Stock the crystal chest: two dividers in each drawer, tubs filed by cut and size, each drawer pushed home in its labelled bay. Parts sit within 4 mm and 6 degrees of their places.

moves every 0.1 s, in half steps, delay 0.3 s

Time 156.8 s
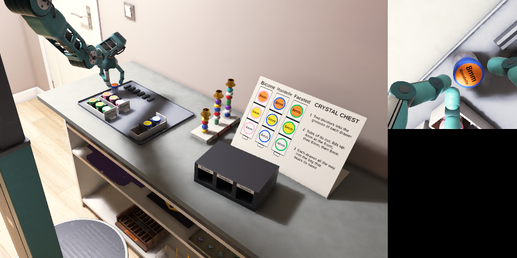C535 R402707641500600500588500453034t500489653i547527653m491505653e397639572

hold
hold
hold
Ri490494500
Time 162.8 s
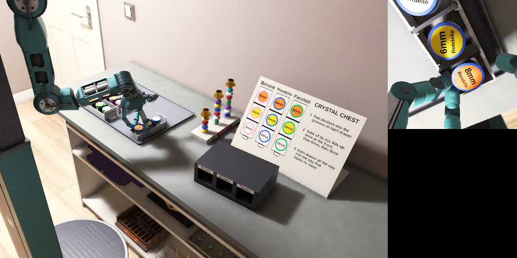C535 R444706555500600500477500403039t500490653i555532652m492505653e377658520

hold
R499490502
R495480504
R495464504
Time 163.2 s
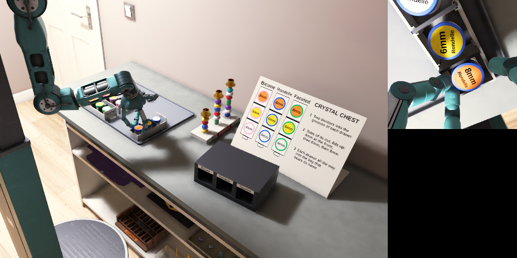C535 R444706555500600500477500403034t500489653i547527653m491505652e377658520

R497454501
R502456501
R500470500
R500486500
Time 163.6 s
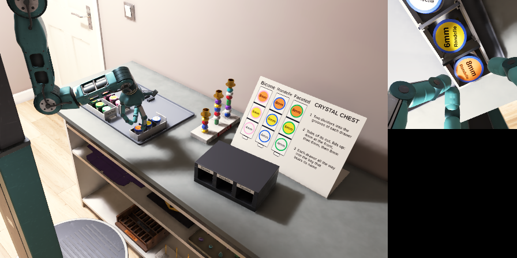C535 R444700555500600500478500403034t500489653i547527653m491505652e378658520

hold
hold
Rt500489500i491495500m491505500
Rt500488499
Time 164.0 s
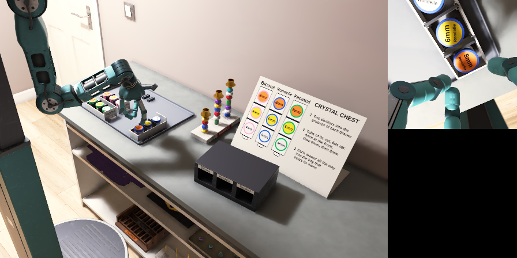C535 R444696555500600500477500403034t500489653i547527653m491505652e379658520

Rt500487499m492505499
Rt500483500m490506500
Rt500481501m489506501
Rt500482501m488507501
Rt500489500m487507501
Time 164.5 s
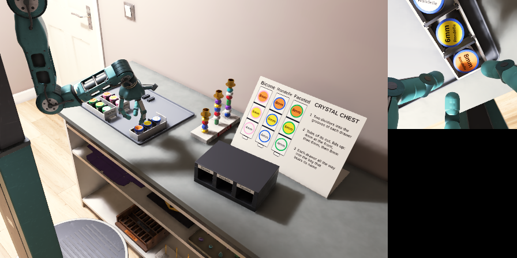C535 R444696555500600500477500403041t500478652i539523653m484509652e379658520

Rm487507500
hold
hold
hold
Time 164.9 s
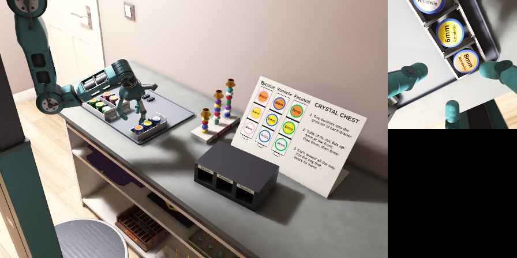C535 R444696555500600500477500403064t500457653i538522653m471517653e379658520

hold
R496498512
R490498527503500504500
R480498550504500505500
